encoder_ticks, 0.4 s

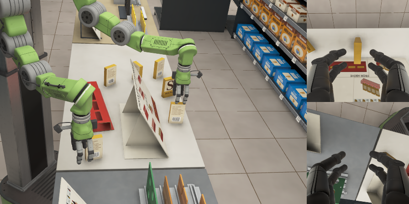R joints 20 2 53 57 122 145 -37, 513 -359 982, 0 0 -100, -76 66 0, 55, tips 19 -36 147, 18 35 146, -18 36 147, -18 -35 147. L joints 4 31 29 38 139 120 -102, 640 233 949, 1 0 -100, 54 -84 0, 54, tips 19 35 147, 18 -35 147, -18 -35 147, -18 35 147. Torso joints 808. Base. Camera 1107 -1150 1864, -33 77 -55, 89 45 9
2281,2065,2649,2697,3441,3694,1626,55,19,-36,147,18,35,146,-18,36,147,-18,-35,147,2089,2399,2382,2475,3630,3415,887,54,19,35,147,18,-35,147,-18,-35,147,-18,35,147,808,0,0,2048

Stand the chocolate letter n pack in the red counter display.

2281,2065,2649,2697,3440,3695,1626,55,19,-36,147,18,36,147,-18,36,147,-18,-35,147,2090,2422,2310,2463,3679,3324,934,36,19,25,147,18,-27,147,-18,-27,147,-18,26,147,808,0,0,2048
